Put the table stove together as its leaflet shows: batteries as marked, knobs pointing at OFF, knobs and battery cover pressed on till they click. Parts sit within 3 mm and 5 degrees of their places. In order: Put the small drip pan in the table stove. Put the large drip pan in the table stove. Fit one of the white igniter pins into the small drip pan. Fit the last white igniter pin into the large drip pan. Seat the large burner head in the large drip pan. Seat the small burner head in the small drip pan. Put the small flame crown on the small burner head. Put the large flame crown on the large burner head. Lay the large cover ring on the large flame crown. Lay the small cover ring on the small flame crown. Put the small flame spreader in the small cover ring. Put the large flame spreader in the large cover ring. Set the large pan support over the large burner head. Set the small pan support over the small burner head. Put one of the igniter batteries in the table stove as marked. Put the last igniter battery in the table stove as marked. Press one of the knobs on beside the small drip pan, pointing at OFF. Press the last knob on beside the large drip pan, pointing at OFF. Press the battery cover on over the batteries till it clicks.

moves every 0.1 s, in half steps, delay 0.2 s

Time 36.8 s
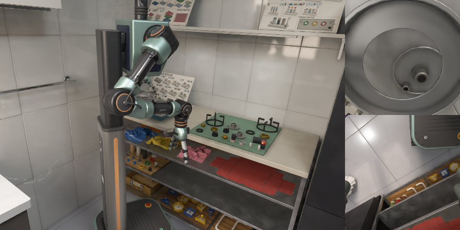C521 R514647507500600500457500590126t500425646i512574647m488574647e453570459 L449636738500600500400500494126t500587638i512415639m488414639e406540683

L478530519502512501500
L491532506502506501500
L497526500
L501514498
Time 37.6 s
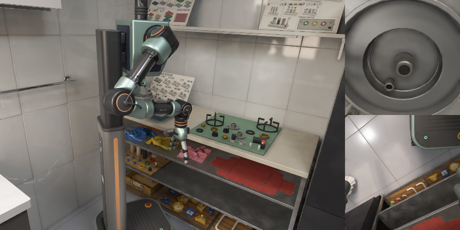C521 R514647507500600500457500590126t500425646i512574647m488574647e453570459 L441644746500600500400500509126t500587638i512415639m488414639e411553679

L498498496
L498498493
L498498493
hold
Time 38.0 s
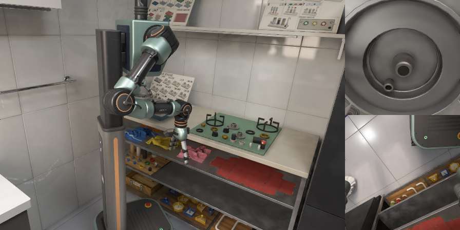C521 R514647507500600500457500590126t500425646i512574647m488574647e453570459 L440645746500600500400500509126t500587638i512415639m488414639e411553679

hold
hold
L498498499
L498500499
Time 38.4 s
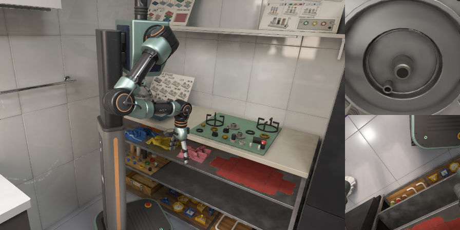C521 R514647507500600500457500590126t500425646i512574647m488574647e453570459 L440645745500600500400500509126t500587638i512415639m488414639e410553679

L501504498
L501506498
L501506498
L500506497
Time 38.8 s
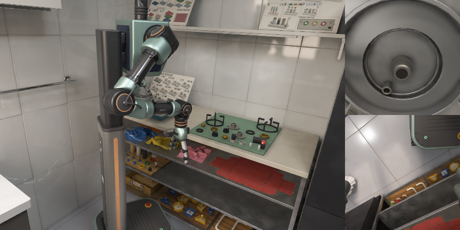C521 R514647507500600500457500590126t500425646i512574647m488574647e453570459 L440646745500600500400500509126t500587638i512415639m488414639e411554679

L500504497
hold
hold
hold
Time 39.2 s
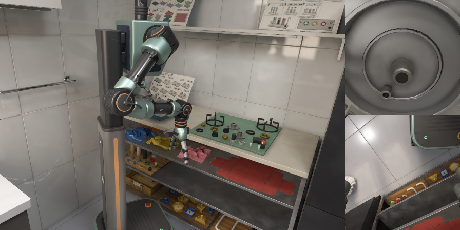C521 R514647507500600500457500590126t500425646i512574647m488574647e453570459 L440648745500600500400500509126t500587638i512415639m488414639e412556679

hold
L501498498t500492505i500507504m500508504
Lt500497501i500502501m500502501
Lt500501499i500499499m500499499
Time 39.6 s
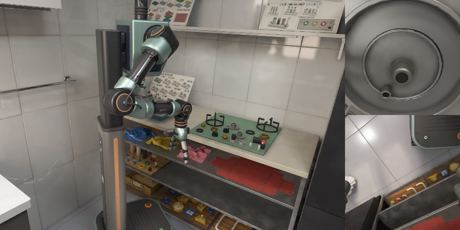C521 R514647507500600500457500590126t500425646i512574647m488574647e453570459 L440648745500600500400500509126t500587638i512415639m488414639e412556678

L500496497t500502498i500498498m500498498
Lt500503497i500497497m500497497
Lt500504497i500495497m500495497
Lt500505497i500493497m500493496
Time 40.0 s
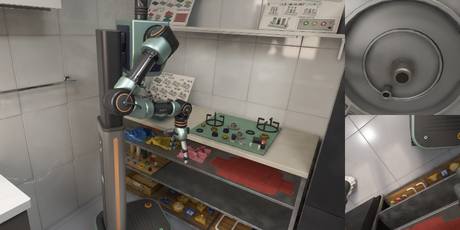C521 R514647507500600500457500590126t500425646i512574647m488574647e453570459 L440648745500600500400500509126t500589636i512413638m488413638e412556678

Lt500504497i500494497
Lt500503498
hold
L501496498
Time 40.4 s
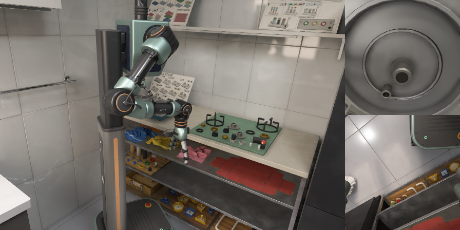C521 R514647507500600500457500590126t500425646i512574647m488574647e453570459 L440647745500600500400500509126t500594632i512406634m488406634e412556679

L501484498
L501466498
L504450495500502500500
L514442488500506500500
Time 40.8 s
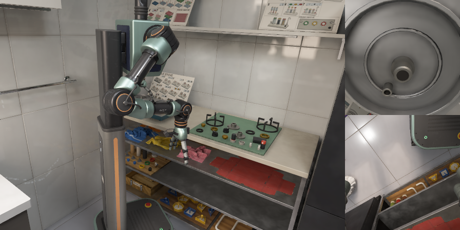C521 R514647507500600500457500590126t500425646i512574647m488574647e453570459 L440646745500600500400500509126t500596631i512405634m488406634e412555679

L537454470500512500500
L563472452500520500500
L581488441498524499500
L589494437498528499500
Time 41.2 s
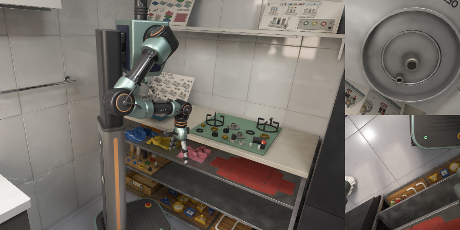C521 R514647507500600500457500590126t500425646i512574647m488574647e453570459 L445636742500600501401500515126t500596631i512405634m488406634e407543682

L585500439498526499500
L579500444500524500500
L559498457500518500500
L540498470500514500500
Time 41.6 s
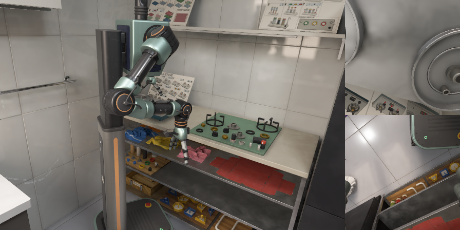C521 R514647506500600500457500590126t500425646i512574647m488574647e453570459 L461636731500600500405500531126t500596631i512405634m488406634e407546681

L519498484
hold
hold
hold
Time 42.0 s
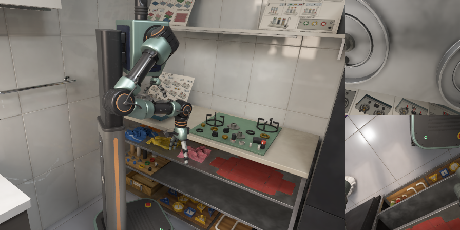C521 R514647506500600500457500590126t500425646i512574647m488574647e453570459 L470636725500600500409500541126t500596631i512405634m488406634e410553679

hold
hold
B502498495
B504494485
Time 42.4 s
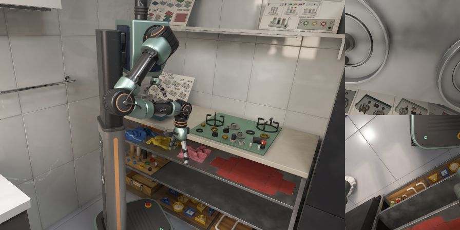C521 R514647507500600500457500590126t500425646i512574647m488574647e453570459 L470636725500600500409500541126t500596631i512405634m488406634e410553679

B507489473
B510485462
B514481452
B516477444
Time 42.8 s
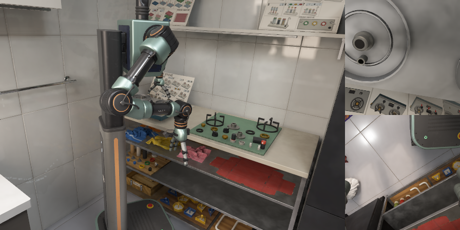C521 R514647502501600500462500592126t500425646i512574647m488574647e452570458 L481636722500600500411500545126t500596631i512405634m488406634e417553679

B518473434
B519470427
B520469424
B522466418
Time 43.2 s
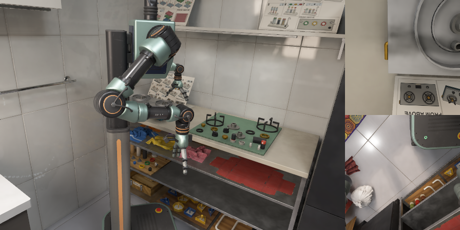C521 R515647485500600500478500598126t500425646i512574647m488574647e446570453 L520636708500600500420500560126t500596631i512405634m488406634e446553677

B522466417
B522465416
B522465415
B521467420
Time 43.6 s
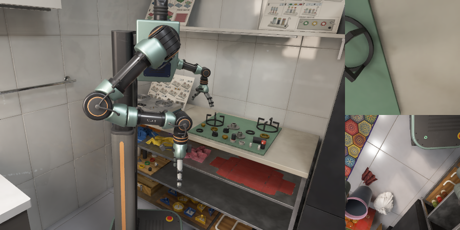C521 R512647463500600500501500600126t500425646i512574647m488574647e437570447 L568636678500600500436500577126t500596631i512405634m488406634e487553666

B520469424
B519471429
B517474435
B515477442
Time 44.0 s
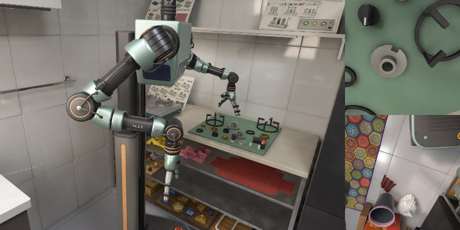C521 R504647444500600500521500598126t500425646i512574647m488574647e427570444 L602636644500600500452500588126t500596631i512405634m488406634e526553644

B513481451
B510485463
B507490474
B504494485
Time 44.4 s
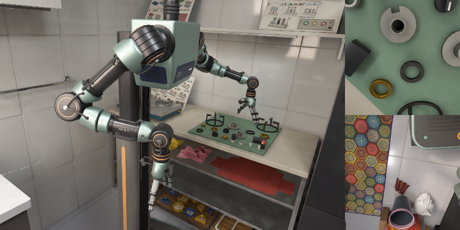C521 R494647429500600500539500592126t500425646i512574647m488574647e419570443 L627636608500600500469499595126t500596631i512405634m488406634e550553624

hold
hold
hold
hold
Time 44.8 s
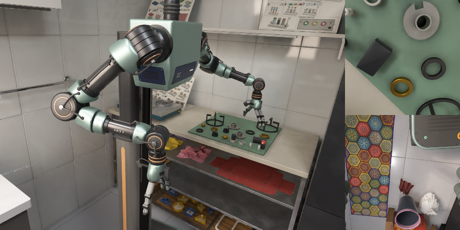C521 R491647427500600500542500591126t500425646i512574647m488574647e416570443 L631636600500600500473500596126t500596631i512405634m488406634e557553617

hold
hold
L499498492500502500500t500492506i500507504m500507504
L500500487t500488509i500511507m500511507
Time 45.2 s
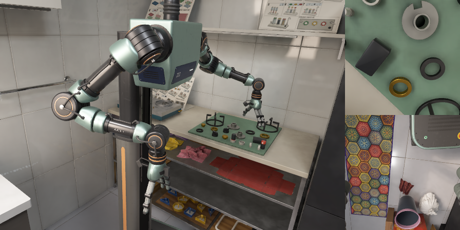C521 R492647427500600500542500591126t500425646i512574647m488574647e416570444 L631636601500600500473500596126t500596631i512405634m488406634e557553617

L500502483500504500500t500488509i500511508m500511508
L500502483500504500500t500489508i500512508m500512508
L500502480500506500500t500488506i500512507m500512507
L501504476500506500500t500488504i500514505m500513505
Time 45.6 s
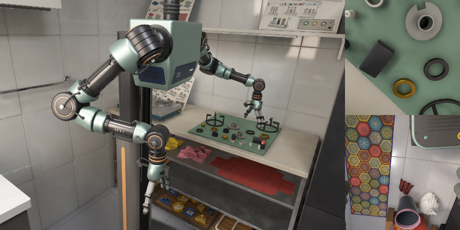C521 R492647427500600500542500591126t500425646i512574647m488574647e416570444 L631636598500600500475500597126t500584640i512415640m488415640e557555616

L503506470501508498500t500490502i500512503m500512503
L504506465501508498500t500495501i500510501m500510501
L502506461500508500500t500499500i500513500m500513500
L502506461500510500500t500499500i500512500m500512500
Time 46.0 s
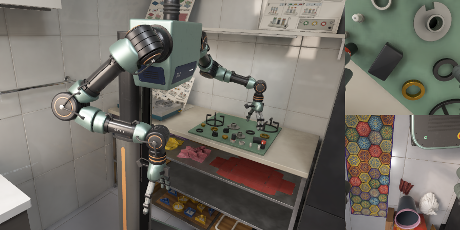C521 R492647427500600500542500591126t500425646i512574647m488574647e416570444 L632638593500600500479500598124t500571645i512431646m488430646e557560613

L503508460500510500500t500494500i500512500m500512500
L503508460500510500500t500489500i500512500m500513500
L502508457500510500500t500489500i500513500m500513500
L502508457500512500500t500490500i500512500m500512500
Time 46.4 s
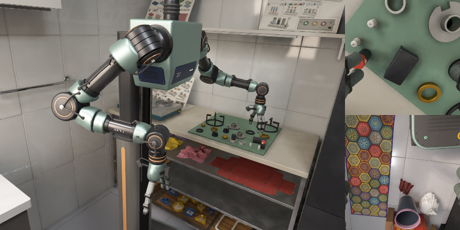C521 R492647427500600500542500591126t500425646i512574647m488574647e416570444 L632640585500600500486500599105t500567646i512445646m488445646e557567608

L502508457500512500500t500491500i500512500m500512500
L503510460500510500500t500491500i500512500m500512500
L503510460500510500500t500490500i500512500m500512500
L502512464500510500500t500489500i500512500m500512500
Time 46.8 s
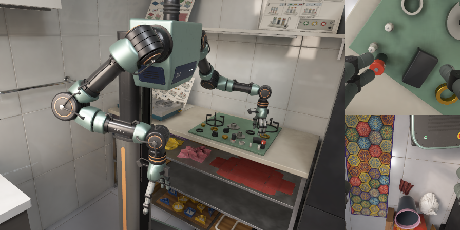C521 R492647427500600500542500591126t500425646i512574647m488574647e416570444 L633642576500600500494500600078t500554646i512459646m488459646e558573601

L502512464501508498500t500489500i500510500m500510500
L501512466500508500500t500490500i500505500m500505500
L502512471500508500500t500488500i500504500m500504500
L501512478500506500500t500488500
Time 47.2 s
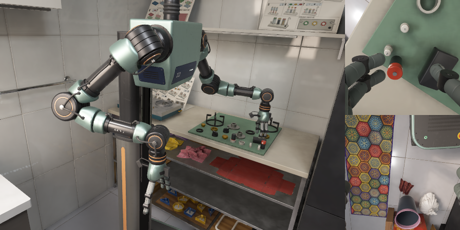C521 R492647427500600500542500591126t500425646i512574647m488574647e416570444 L634644569500600500500500600053t500542646i512472647m488472647e558579594

L501512486t500492500i500501500m500501500
L500512490500502500500t500497499i500504499m500504499
L498512493t500497500i500501500m500501500
L498510493500502500500t500496499i500502500m500502500
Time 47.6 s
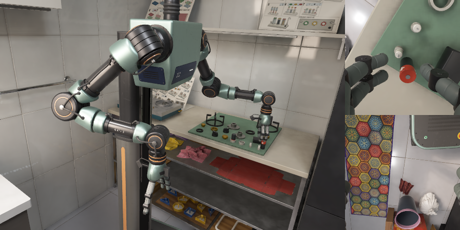C521 R492647427500600500542500591126t500425646i512574647m488574647e416570444 L634647565500600500504500600039t500530646i512474646m488475646e559582588

L498506496t500491498i500505499m500505499
Lt500499500i500501500m500500501
Lt500500501i500498501m500498501
hold
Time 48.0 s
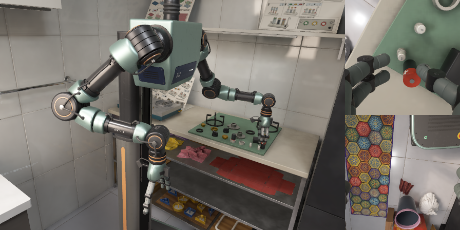C521 R492647427500600500542500591126t500425646i512574647m488574647e416570444 L634649564499600500505500600029t500524644i512478646m488478646e559583586

Lm500498500
Li500499500
L497506500t500495500i500506500m500506500
L496520502500500497500m500506500
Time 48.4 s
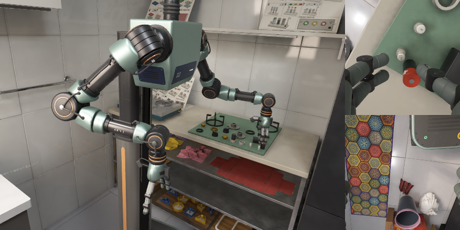C521 R492647427500600500542500591126t500425646i512574647m488574647e416570444 L634649564499600500505500600034t500526646i512475647m488475647e559583586

L493532502t500495500
L496536502t500495500i500506500m500506500
L497532500t500495500i500506500m500506500
L498524499t500495500i500506500m500506500
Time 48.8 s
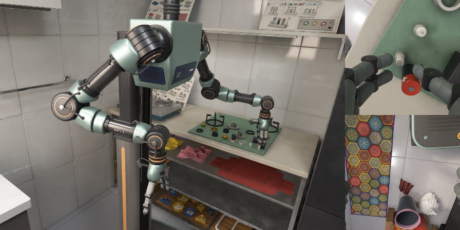C521 R492647427500600500542500591126t500425646i512574647m488574647e416570444 L634654564501600500505500600023t500521646i512481647m488481647e558584586

L500514500t500495500i500506500m500506500
Lt500495500i500506500m500506500
Lt500495500i500506500m500506500
Lt500495500i500506500m500506500
